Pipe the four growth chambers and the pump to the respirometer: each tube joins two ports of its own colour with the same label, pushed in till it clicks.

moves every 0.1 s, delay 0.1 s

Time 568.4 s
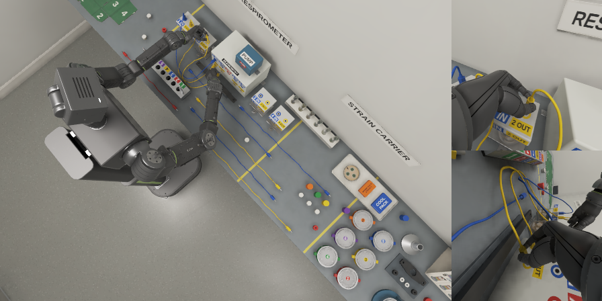C582 R486843402545579542430502571003t513529604i513552605m506537554r492535549l482534544e474783299 L473818446578561491486502401004t513473604i514449605m506463556r491465550l481466545e376795380

hold
hold
L500498498
hold
hold
Rm499500501l500500501
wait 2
R502499501499500501500 L499503500498500502500
R504499504 L499507501496500504500
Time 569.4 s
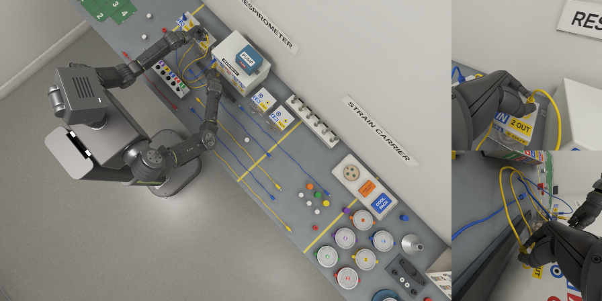C582 R486843402545579542430502571003t513529604i513552605m505537556r492536549l482534545e474783299 L473817445578562491486502401004t513473604i514449605m506463556r491465550l481466545e376795380

R506499505 L499509502
R506500505 L499509501
R505499504 L499507500499500501500
R504498504 L499505499
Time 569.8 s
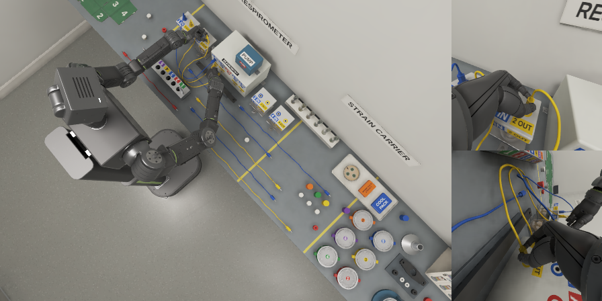C582 R488843404544580541430502571003t513529604i513552605m505537556r492536549l482534545e474781302 L473820446576564489486499401004t513473604i514449605m506463556r491465550l481466545e377794381

hold
L500501498
hold
Rt500506498i501494499
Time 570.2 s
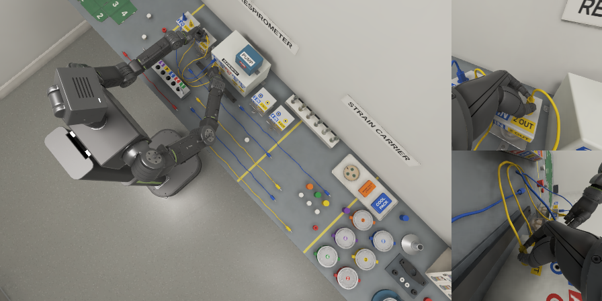C582 R489843405544580541430502571003t513529604i513552605m505537556r492536549l482534545e473781303 L473821446576564488486498401004t513473604i514450605m506463556r491465550l481466545e377794381

R500499499t499508497i501493498l500500499 L500500499
Rt499509497i501491497m500500499r500500499
Rt500512496i502487496 Lt500493498i500507498l501500500
R502499501t501520491i504479491 L500502499500500502500t500488496i501511496r500500499
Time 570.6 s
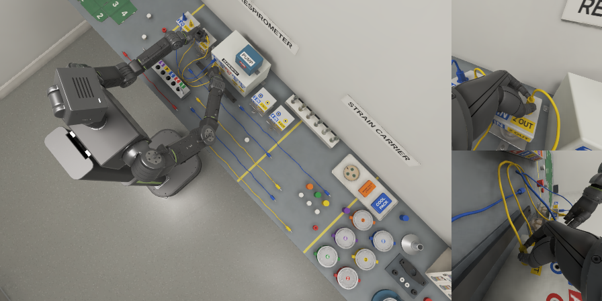C582 R489843405544580541430502571002t513530604i513552606m505537555r492535549l482534544e473781304 L473821446576564488486498401004t513473604i514450605m506463556r491465550l481466545e377794381

R504499502500499500500t502527487i505473487m500500499r500500499 L500504499500500503500t501487496i502513496m500500498r500499498l501499499
R505498504i505473486l501501499 L500507499500500503500t501485495i502514495l500499498
R506498505t502526487m500501498r500501499 L500508499500501502500t502483494i503516494r500499498
R507498505503500503500i505472486 L500510500500504502500t502479492i504519492m500500499
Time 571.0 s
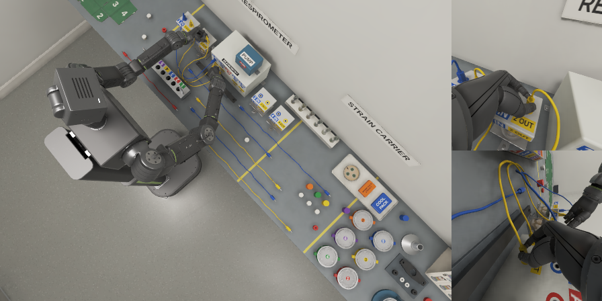C582 R489843405544580541429502571001t514531604i514551605m505537554r492535548l482535544e473780305 L473822446575565488487498401003t513472604i513451605m506463554r491464549l482465544e377794381

R507499505506500506500l500500499 L500510501500508501500t502477490i504522490
R507499503510500509500 L501509501500514501500t502474488i505524488
R507499503513500511500 L500508502500517501500t502472487i506526486
R507499502511501509500 L500507501500514501500m500500499
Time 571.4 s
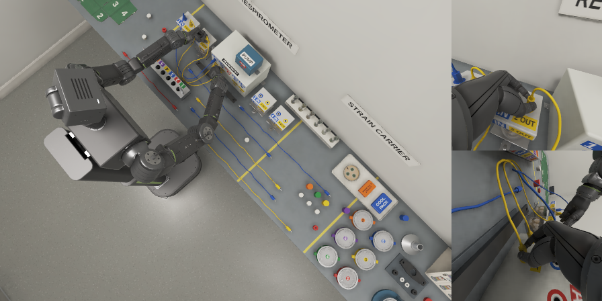C582 R490843406539580545429496570001t515531603i513551605m505538553r492536547l482535543e472780306 L473824446574566484480498402002t515471604i513451605m506463554r491464547l482465543e376792385

Li505527486
R503500501 L500503500499504501500
R500500499t499520491i504478490 L501500499i505526487
R498500498t499507498i501492498 L501498499t499479491i503519491m499500502r500501501l500500501
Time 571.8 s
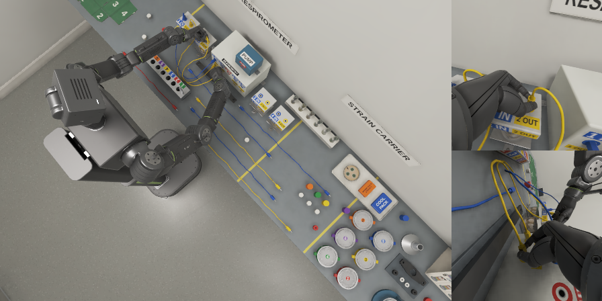C582 R491843406533579552430484569001t516531603i513551605m505538553r492536547l482535543e470781306 L473824446571566476469499405002t516471604i514451605m506463553r491464547l482465543e374789391

R498500497t500499500i500501500 L501497498t497494498i500504498m499501505r500502505l501502504
Rt500499500i500501500 Lt497505500i499493500m500500506r500502507l500501504
Rt500499500i500502500 Lt497507500i499492501m500500504
Rt500498500i500501500 Lt497507500i499493501m500500502r500500504l500500501
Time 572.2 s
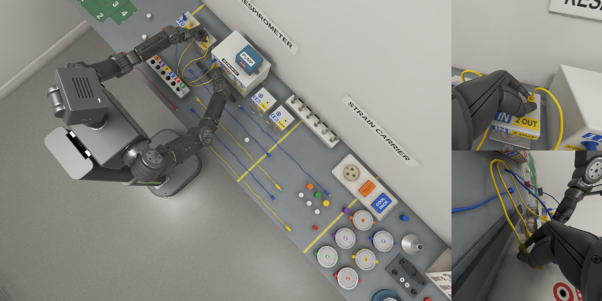C582 R490843406534578552430484570004t516529604i513553606m505538553r492536547l482535543e470783304 L473823446570566475468498405004t515473604i513449605m505463557r491466552l482467546e374789391

Rt500495500i500504500m500500501r500499501l500499501 L499498499t499504500i500497500m500500502l500500501
Rt499494500m500501503 Lt500501500r500500501l500500501
Rt498495501i500502500m500499504r500498503l500498504 Lm500500502l500500501
R499499498m500498506r500498504 Lm500500502
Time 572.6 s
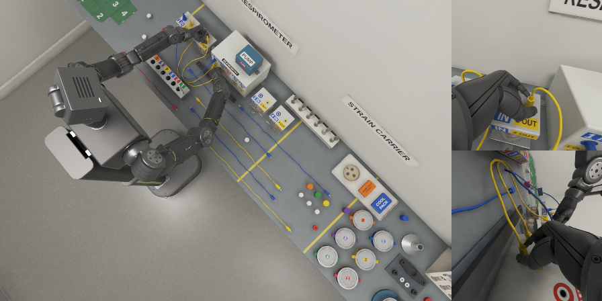C582 R490843406534578552430483570010t515525604i513557606m505538554r492535548l482534543e470783304 L473823446570566474468498405013t512479604i513443605m505463560r491466556l481466548e374789391

Rt498499500m500499504r500499505 Ll501500501
R497499497502500499500t499500500m500501503r500500504 L500495499502501502500i500501500l501501502
R493500494506502496500m500500502l501500501 L501487499505502507500m500500501l500500501
R489500492509504493500m500500502r500500502l501500501 L501484499506502509500l500500501
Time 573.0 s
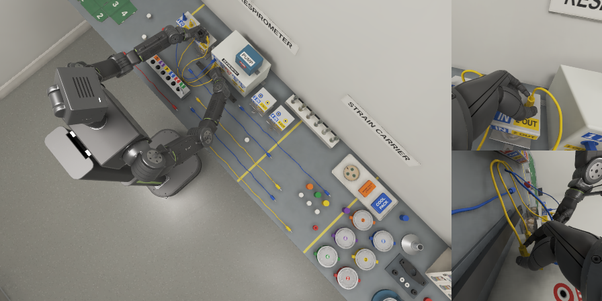C582 R490843406534578552430483570012t513522604i513557606m505537559r492534553l482533547e470783303 L473823446570567475468498405013t512479604i513443605m505463562r491466556l482467549e374789391

R487500490511505491500l500500501
R488499491510504492500m500500502l500500501
R492499493507503495500l500500501
Rl500500501 L500498499
